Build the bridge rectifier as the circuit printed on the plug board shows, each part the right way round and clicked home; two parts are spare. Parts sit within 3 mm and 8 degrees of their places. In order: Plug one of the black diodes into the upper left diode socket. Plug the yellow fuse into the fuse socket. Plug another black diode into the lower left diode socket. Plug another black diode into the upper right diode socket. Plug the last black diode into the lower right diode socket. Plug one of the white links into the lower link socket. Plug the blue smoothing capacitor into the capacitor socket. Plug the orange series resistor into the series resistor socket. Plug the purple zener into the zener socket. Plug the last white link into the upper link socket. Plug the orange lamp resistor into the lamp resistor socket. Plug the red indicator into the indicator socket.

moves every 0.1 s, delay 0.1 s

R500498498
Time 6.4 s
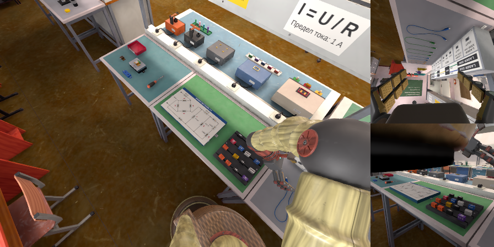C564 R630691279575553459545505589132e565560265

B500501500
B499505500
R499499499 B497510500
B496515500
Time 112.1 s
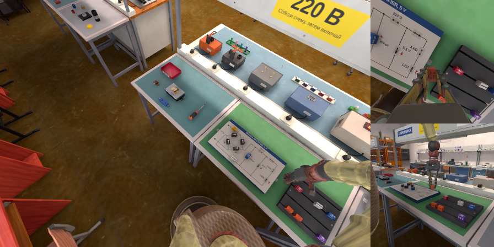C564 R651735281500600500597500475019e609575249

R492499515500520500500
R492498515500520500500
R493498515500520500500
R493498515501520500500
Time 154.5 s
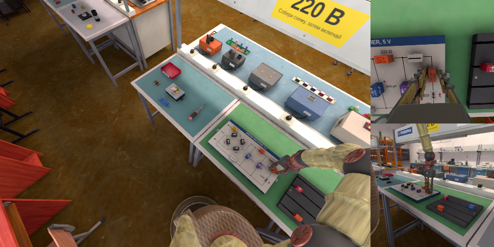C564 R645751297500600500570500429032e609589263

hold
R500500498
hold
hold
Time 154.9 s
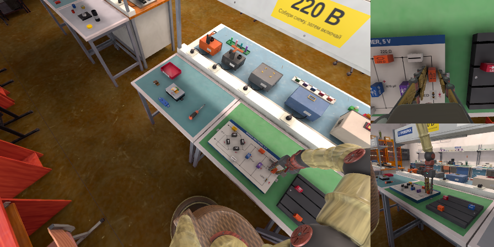C564 R645751297500600500570500429032e609589263

hold
R499492499
R499484499
R501474499500498500500
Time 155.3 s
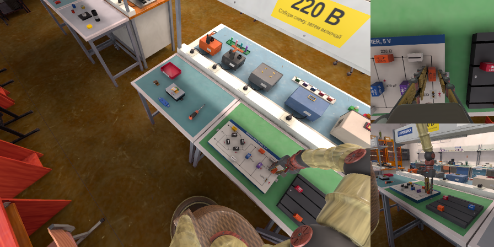C564 R645750297500600500570500429032e609589262

R502469497500495500508
R506471494500489500500
R508479491500484500500
R512488489500482500500
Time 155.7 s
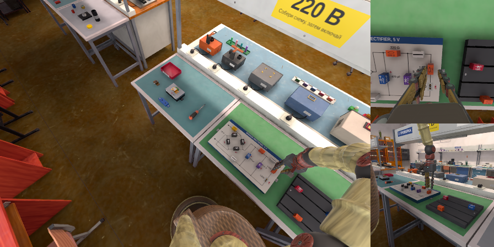C564 R647739295500600500578500437034e606581259

R513495487500482501500
R514499485500481501500
R515499485500481500500
R515498485500481499500
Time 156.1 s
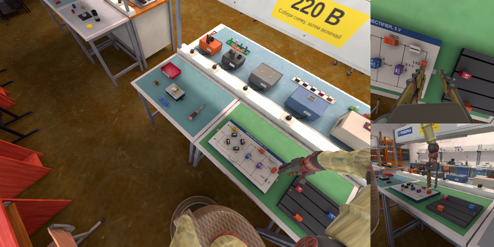C564 R652737291499600500592501460040e609579255

R514498485501481500500
R514498485501481500500
R515498485500481500500
R515499486500481500500
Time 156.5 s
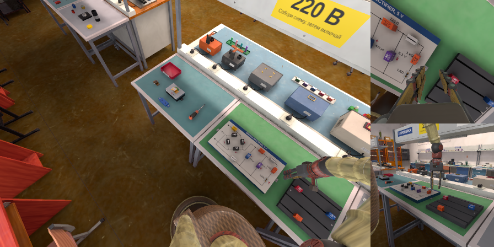C564 R658737285499600500599501487040e612580252

R515499486500481500500
R515499485500481499500
R515498485500481499500
R514498485500481500500
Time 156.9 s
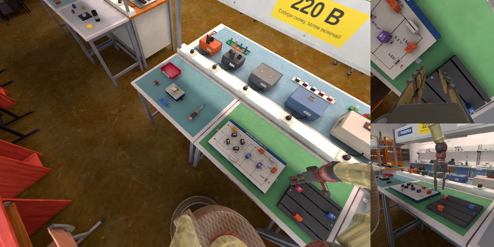C564 R665737279500600500599500515040e615581248

R514498485500482500500
R514500486500482500500
R514501486500481500500
R512505487500481500500
